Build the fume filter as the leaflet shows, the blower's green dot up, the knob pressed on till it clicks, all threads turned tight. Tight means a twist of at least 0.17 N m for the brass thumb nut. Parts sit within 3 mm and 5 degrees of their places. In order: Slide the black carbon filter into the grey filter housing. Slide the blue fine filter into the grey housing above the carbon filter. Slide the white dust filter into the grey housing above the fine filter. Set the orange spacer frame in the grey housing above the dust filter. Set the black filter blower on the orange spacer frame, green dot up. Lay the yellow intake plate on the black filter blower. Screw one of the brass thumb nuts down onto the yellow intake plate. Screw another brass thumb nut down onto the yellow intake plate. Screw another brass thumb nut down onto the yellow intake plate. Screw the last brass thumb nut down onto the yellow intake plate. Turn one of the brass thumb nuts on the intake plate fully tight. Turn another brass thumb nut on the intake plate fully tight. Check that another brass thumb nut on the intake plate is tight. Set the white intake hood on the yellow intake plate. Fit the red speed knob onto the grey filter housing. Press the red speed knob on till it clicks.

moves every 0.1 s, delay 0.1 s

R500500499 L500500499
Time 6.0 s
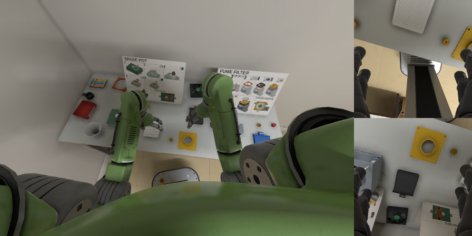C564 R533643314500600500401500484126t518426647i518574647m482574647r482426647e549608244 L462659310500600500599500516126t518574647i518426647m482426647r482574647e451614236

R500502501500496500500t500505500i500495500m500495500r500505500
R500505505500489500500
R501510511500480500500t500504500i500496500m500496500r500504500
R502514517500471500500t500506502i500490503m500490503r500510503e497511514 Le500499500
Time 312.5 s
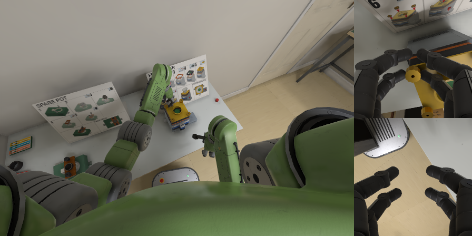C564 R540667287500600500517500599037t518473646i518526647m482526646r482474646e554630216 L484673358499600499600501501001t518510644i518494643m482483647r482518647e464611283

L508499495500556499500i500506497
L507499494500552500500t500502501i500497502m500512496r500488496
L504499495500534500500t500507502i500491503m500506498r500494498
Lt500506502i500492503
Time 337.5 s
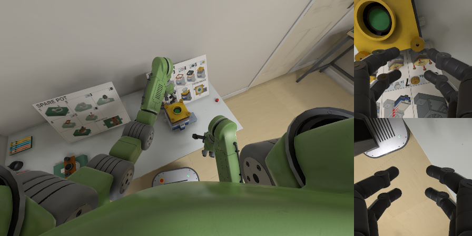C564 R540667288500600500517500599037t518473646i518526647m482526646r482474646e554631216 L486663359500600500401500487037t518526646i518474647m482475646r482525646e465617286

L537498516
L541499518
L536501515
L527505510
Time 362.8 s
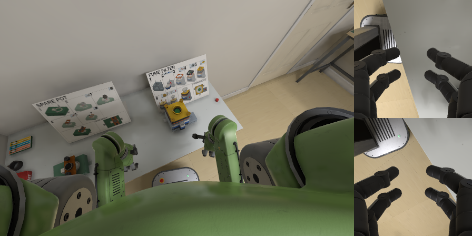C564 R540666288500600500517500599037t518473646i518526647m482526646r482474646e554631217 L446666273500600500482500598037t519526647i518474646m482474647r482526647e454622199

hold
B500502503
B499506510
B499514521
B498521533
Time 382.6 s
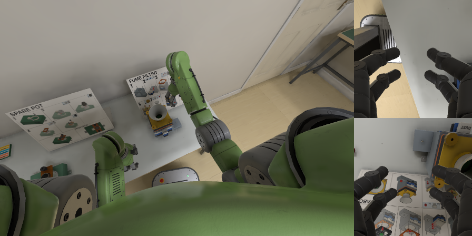C564 R504653351499600499417499444057t519460647i518533647m482531647r482469647e533610283 L446667273500600500482500598037t519526647i518474646m482474647r482526647e454622198

R543527519500486499500t500512500i500495500m500497500r500503500
R542527519501487499500t500502499i500495499m500496499r500505499
R541528519501488500500t500504499i500489498m500490498r500510498
R541529519501489500500t500501500i500499500m500499500r500501500
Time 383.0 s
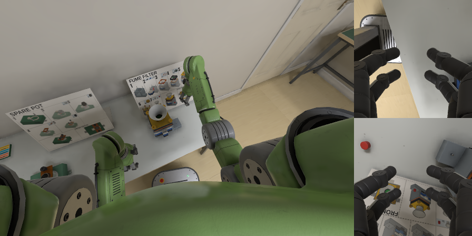C564 R522665360500600499431499428041t519469647i518526646m482526646r482475646e538614285 L446667273500600500482500598037t519526647i518474646m482474647r482526647e454622198

R540529519501489499500t500507499i500496499m500496499r500504499
R540529519501489499500t500503500i500505501m500504501r500495501
R539530519501489500500
R538531518501489500500m500504501r500496501
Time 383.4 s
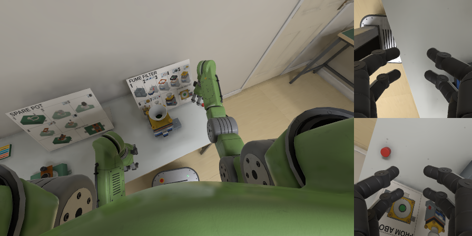C564 R539678368500600499443499418034t519474646i518524646m482524646r482476646e544616291 L446667273500600500482500598037t519526647i518474646m482474647r482526647e454622198

R537532517501490500500
R531532515501492499500
R524531512501494499500
R513526506501496499500
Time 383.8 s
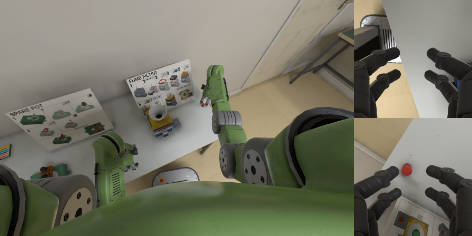C564 R553691375500600499455499411037t519473646i518526647m482526647r482474647e549617299 L446666272500600500482500598037t519526647i518474646m482474647r482526647e454622198

R505519501
R499510499
hold
R499499499501500500500
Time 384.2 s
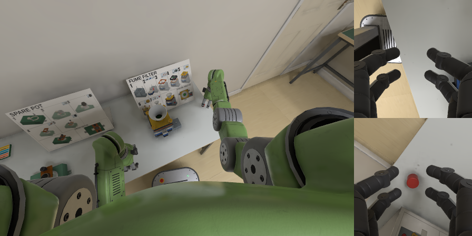C564 R555699376500600499457499410037t519473646i518526647m482526647r482474647e551617302 L446666272500600500482500598037t519526647i518474646m482474647r482526647e454622198

hold
R500500500
R499505500
R499512499
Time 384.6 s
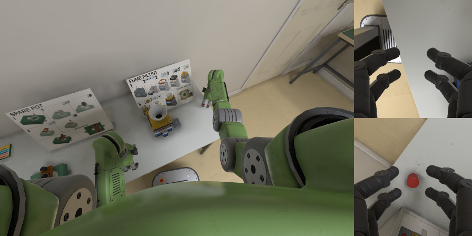C564 R555699376500600500457500410037t519473646i518526647m482526647r482474647e551617302 L446666272500600500482500598037t519526647i518474646m482474647r482526647e454622198

R500517499
R500517499
R500515499
R500512499
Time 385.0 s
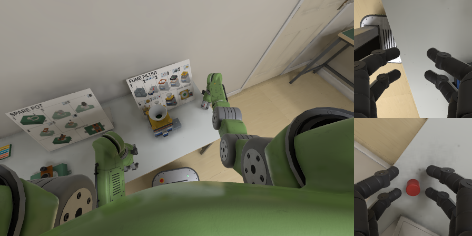C564 R555706376500600499457500410037t519473646i518526647m482526647r482474647e551618303 L446666272500600500482500598037t519526647i518474646m482474647r482526647e454622198

R500506500
hold
hold
hold
hold
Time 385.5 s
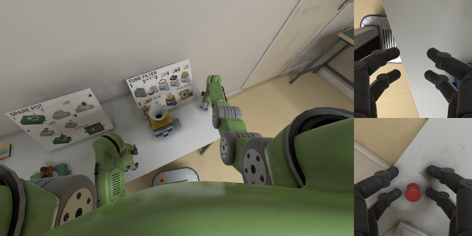C564 R555708376500600500457500410037t519473646i518526647m482526647r482474647e551618305 L446666272500600500482500598037t519526647i518474646m482474647r482526647e454622198

hold
hold
R499499499
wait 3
Rt500505500i500495500m500495500r500505500
Rt500510500
Rt500504500i500495500m500495500r500505500
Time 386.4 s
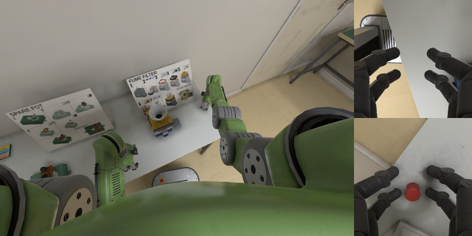C564 R555708376500600500457500410035t519474646i518526647m482525647r482475647e551618304 L446666272500600500482500598037t519526647i518474646m482474647r482526647e454622198

Rt500504500i500495500m500495500r500505500
Rt500503500i500495500m500495500r500505500
Ri500496499m500496499r500504499
Rt500506498i500492497m500492497r500509497
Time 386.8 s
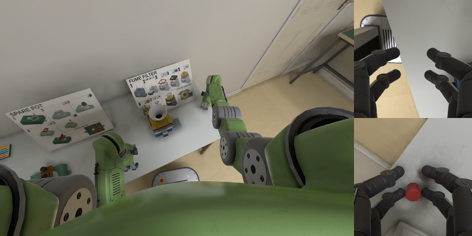C564 R555708376500600500457500410023t519481646i518520647m482520647r482480647e551618304 L446666272500600500482500598037t519526647i518474646m482474647r482526647e454622198

Rt500508497i500487495m500487495r500514495
R500495499t500508497m500486495r500514495
R500488499r500513495
R500481499t500493503i500509504m500499501r500500501
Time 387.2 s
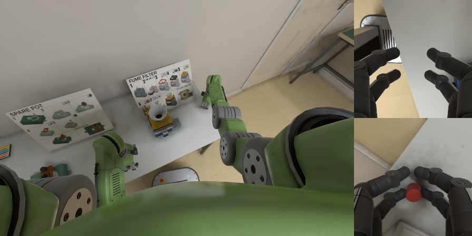C564 R555708376500600500457500410001t519490644i518508643m482517646r482483646e551618304 L446666272500600500482500598037t519526647i518474646m482474647r482526647e454622198

R500475499
R500475499
R500480499m500497500
R500488499r500503499
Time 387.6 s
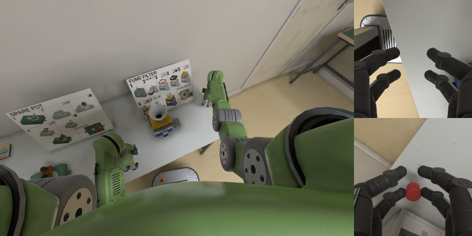C564 R555699376500600500457500410015t519484646i518515646m482518647r482481647e550618301 L446666272500600500482500598037t519526647i518474646m482474647r482526647e454622198

R500494500m500497499
Rm500496499e500490502
Rr500504499
Rm500496499e500493500
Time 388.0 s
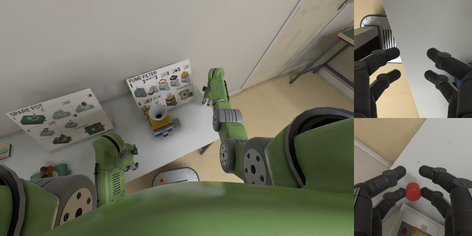C564 R555696376500600500457500410017t519483647i518516646m482518647r482482647e551616301 L446667272500600500482500598037t519526647i518474646m482474647r482526647e454622198

Rm500496498
Rr500505498
Rm500496498
hold
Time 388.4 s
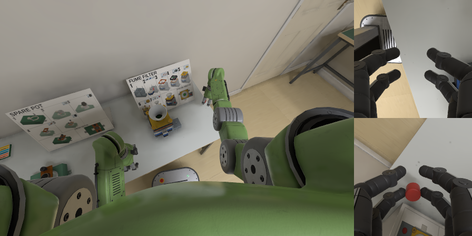C564 R555696376500600500457500410017t519483647i518516646m482518647r482482647e551615301 L446666272500600500482500598037t519526647i518474646m482474647r482526647e454622198

Rm500495498
R495498495500498500500r500505499
R488497490500494500500
R478495483500489500500m500494499
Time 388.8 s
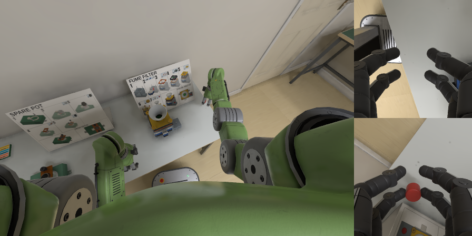C564 R554696376500600500458500409017t519483647i518516646m482518646r482482647e550616301 L446667272500600500482500598037t519526647i518474646m482474647r482526647e454622198

R469492476500485500500r500506498
R462491471500482500500
R460490470500480500500r500507498
R459490470500480501500
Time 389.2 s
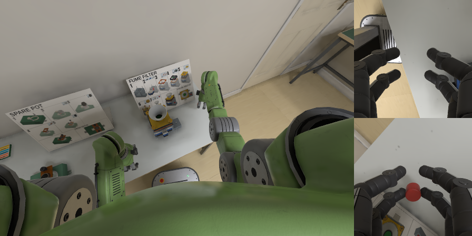C564 R542693367500600500477500403017t519483647i518516646m482518647r482482647e546619291 L446666272500600500482500598037t519526647i518474646m482474647r482526647e454622198

R459491470500480501500
R460492470499480500500m500493498
R460491470499480500500r500507498
R460491470499480501500
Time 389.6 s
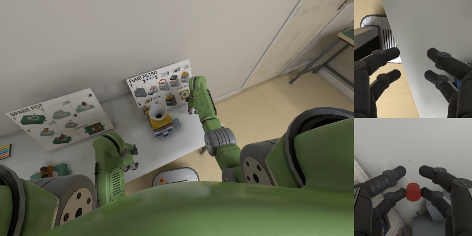C564 R525689355500600501507501400017t519483647i518516646m482518647r482483647e541621280 L446667273500600500482500598037t519526647i518474646m482474647r482526647e454622198

R460491471500481501500m500493497
R465495474500483500500
R472503478499486500500m500492497
R482511486499491501500r500508497
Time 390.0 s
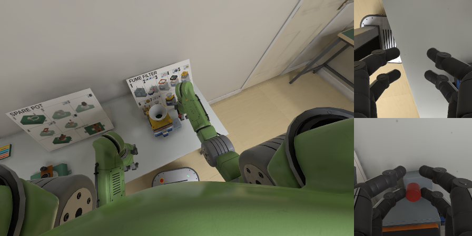C564 R509686343501600501534501406017t519483647i518516646m482517647r482483647e538621272 L446667273500600500482500598037t519526647i518474646m482474647r482526647e454622198

R492517493
R498514498500499501500
R500507499
Re499492502
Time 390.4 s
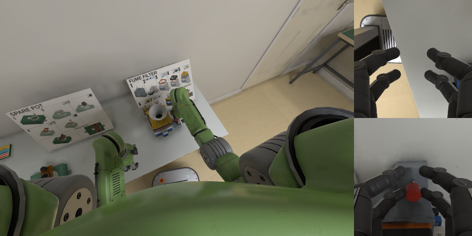C564 R504692339500600500541500409017t519483647i518516646m482517647r482483647e537623270 L446667273500600500482500598037t519526647i518474646m482474647r482526647e454622198

Rm500492498
Rr500508497
hold
Rm500491497r500508497
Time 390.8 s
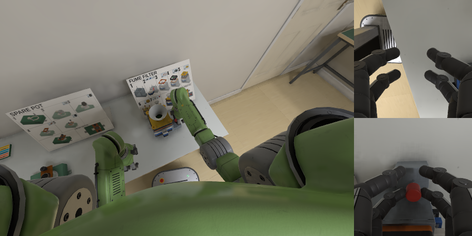C564 R504692340500600500541500409017t519483647i518516646m482518647r482483647e537622271 L446667273500600500482500598037t519526647i518474646m482474647r482526647e454622198

hold
R500501500
R500506500m500490497
R501509499r500509498
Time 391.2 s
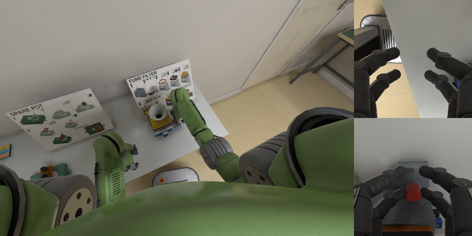C564 R504693340499600500541500409017t519483647i518516646m482517647r482483646e537622271 L446667273500600500482500598037t519526647i518474646m482474647r482526647e454622198

R501509499
R501508500
R501509499
R501508499
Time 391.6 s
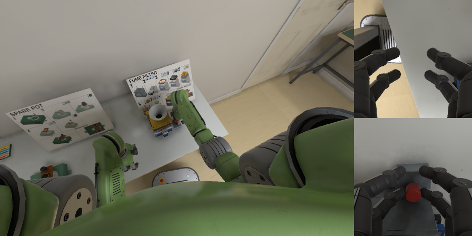C564 R504697340500600500541500409017t519483647i518516646m482517647r482483647e537623271 L446667273500600500482500598037t519526647i518474646m482474647r482526647e454622198

Rr500510497
hold
Rm500490497r500510496
hold
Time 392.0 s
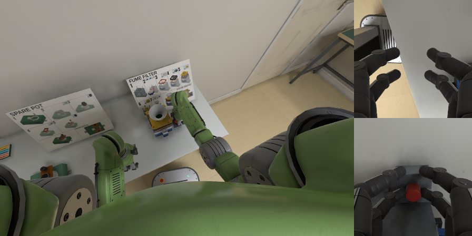C564 R504698340499600500541500409017t519483647i518516646m482517647r482483647e537624271 L446667273500600500482500598037t519526647i518474646m482474647r482526647e454622198

Rt500495500i500505500m500495497r500505497
R500500500500499500500t500490500i500511500m500502497r500497497
Rt500489500i500512500m500506498r500493498
Rm500508499r500492499
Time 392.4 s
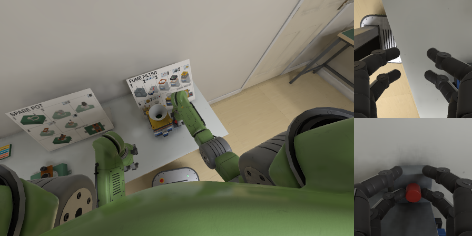C564 R504698340500600500542500409026t519478647i518521647m482518646r482482646e537624271 L446667273500600500482500598037t519526647i518474646m482474647r482526647e454622198

Ri500504500m500508500r500492501
Rm500506502r500494502
Rm500504502
R500497499r500498501
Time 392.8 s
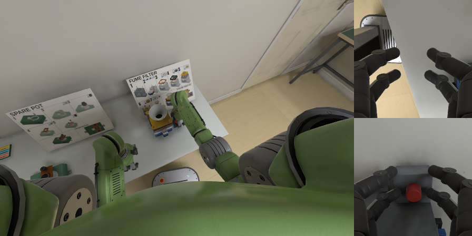C564 R504698340500600500542500409042t519471647i518529647m482528646r482473646e537624271 L446667273500600500482500598037t519526647i518474646m482474647r482526647e454622198

R500491499
R500487499
R500486499
R500489499
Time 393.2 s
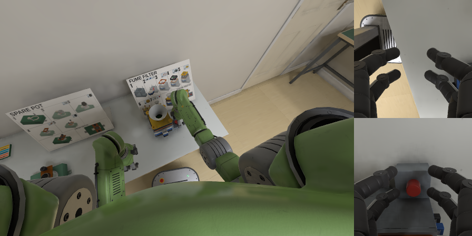C564 R504695340499600500542500409042t519471647i518529647m482529647r482472647e537623271 L446667273500600500482500598037t519526647i518474646m482474647r482526647e454622198

hold
hold
Re500496500 Le500501500
R501499499500501500500
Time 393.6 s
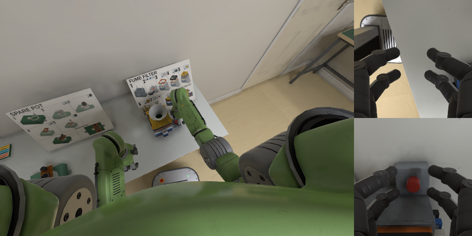C564 R504693340500600500542500409042t519471647i518529647m482529647r482472647e537622271 L446667273500600500482500598037t519526647i518474646m482474647r482526647e454622198

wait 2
R500500500
Rt500502500i500498500m500498500r500502500
Rt500505500i500495500m500495500r500505500
Rt500505500m500495500
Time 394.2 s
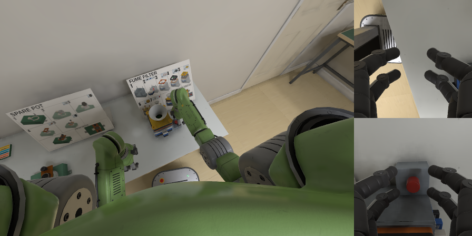C564 R504693340500600500541500409041t519472647i518529647m482528647r482472647e537622271 L446667273500600500482500598037t519526647i518474646m482474647r482526647e454623198

Rt500505500i500495500m500495500r500505500
Rt500505500i500495500m500495500r500505500
Rt500505500i500495500m500495500r500505500
Rt500505500i500495500m500495500r500505500
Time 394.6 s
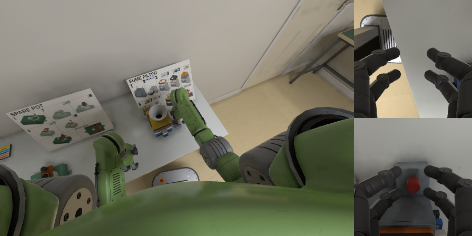C564 R504693340500600500541500409030t519477647i518523647m482523647r482477646e537622271 L446667273500600500482500598037t519526647i518474646m482474647r482526647e454623198

Rt500505500i500495500m500495500r500505500
Rt500505500i500495500m500495500r500505500
Rt500505500i500495500m500495500r500505500
Rt500505500i500495500m500495500r500505500
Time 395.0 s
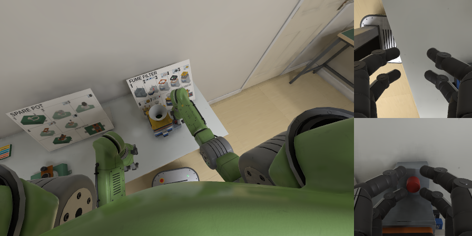C564 R504693340500600500541500409016t519485647i518517647m482517647r482484647e537622271 L446667273500600500482500598037t519526647i518474646m482474647r482526647e454623198

Rt500505500i500495500m500495500r500505500
Rt500505500i500495500m500495500r500505500
Rt500505500i500495500m500494500r500505500
Rt500505500i500495500m500494500r500505500
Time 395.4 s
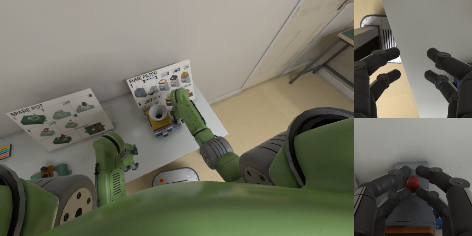C564 R504693340500600500541500409004t519491647i518511647m482511647r482490647e537622271 L446667273500600500482500598037t519526647i518474646m482474647r482526647e454623198

Ri500495500m500495500r500505500
Rt500507496i500489495m500489495r500511495
R500503499t500513493i500480490m500481490r500519490
R500507499t500506497i500491496m500491496r500508496
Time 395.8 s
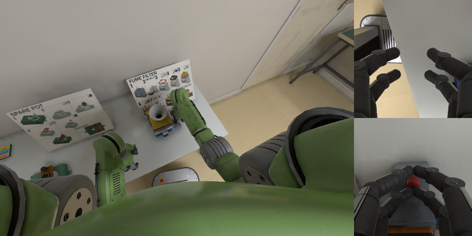C564 R504693340500600500541500409000t519495647i518507647m482506647r482494647e537622271 L446667273500600500482500598037t519526647i518474646m482474647r482526647e454623198

R501509499t500504499i500495498m500495498r500505498
R501509499t500503499r500504498
R501512499m500495498
R501515499
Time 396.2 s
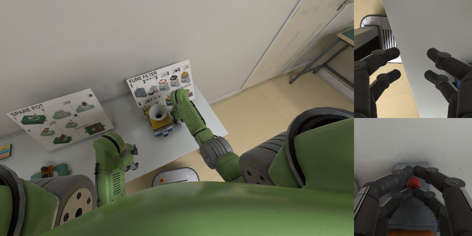C563 R504695341499600500541501409000t519495647i518507647m482506646r482494646e537622272 L446667273500600500482500598037t519526647i518474646m482474647r482526647e454623199

R501515499i500495498m500495499r500504499
Rt500503498m500495499r500503499
hold
hold
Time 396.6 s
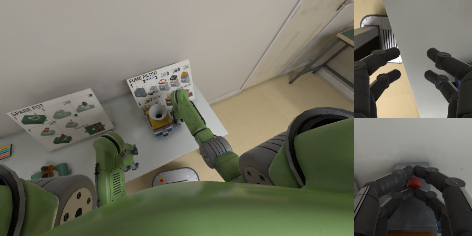C563 R503695341498600500541501409000t519495647i518507647m482507645r482495645e537623273 L446667273500600500482500598037t519526647i518474646m482474647r482526647e454623200

R501508498i500496498m500495500
R501502498t500498499i500501499m500500501r500497501
R501498499t500487500i500511500m500511502r500487502
R500495499t500480501i500518501m500520502r500480502
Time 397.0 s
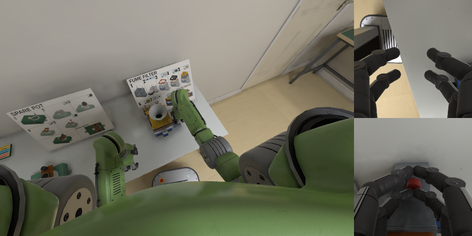C564 R504695340499600500541500409000t519494646i518507647m482506645r482494645e537623272 L446667273500600500482500598037t519526647i518474646m482474647r482526647e454623199

R500494499i500517500m500519501r500481501
R501496498500499499500t500491500m500511500r500489500
Rm500504500r500496500
R500500499500500500500i500501500
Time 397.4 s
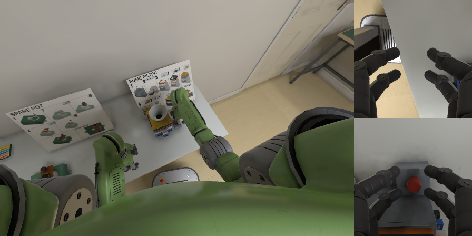C564 R504693340500600500542500409034t519475647i518525647m482525646r482474647e537622271 L446667273500600500482500598037t519526647i518474646m482474647r482526647e454623198

R500500500r500501500
R500501500t500501500m500499500
R501505500i500499500
R501509499r500501500
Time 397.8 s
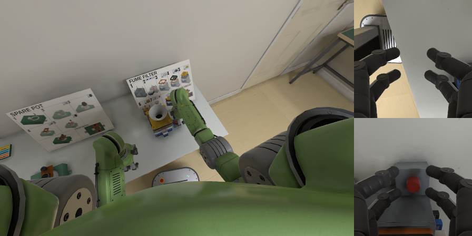C564 R504694340500600500542500409036t519474647i518526646m482526647r482474647e537622271 L446667273500600500482500598037t519526647i518474646m482474647r482526647e454623198

R501511499
R500510499
R500506499
hold
